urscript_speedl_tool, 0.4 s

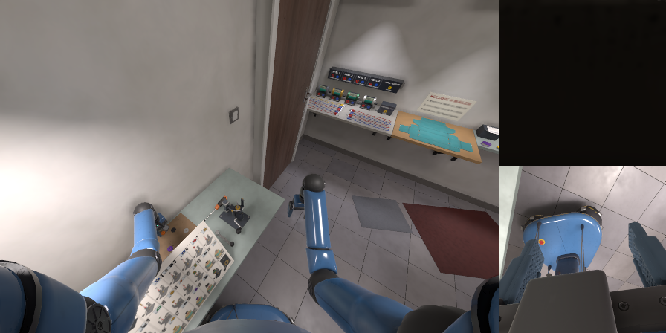R 235 728 392, 0 100 0, 100 0 -2, 94. L -473 918 387, 0 100 0, 59 0 81, 27. Base. Camera 962, 0 72 69, 100 0 0

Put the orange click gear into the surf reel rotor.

speedl(in_tool([0.000, 0.000, 0.000, 0.00, 0.00, 0.00]), a=5) # right
rq_move(0) # right
speedl(in_tool([0.002, 0.000, 0.054, 0.00, 0.00, 0.00]), a=5) # left
rq_move(181) # left
set_base([0.000, 0.000, 0.000])
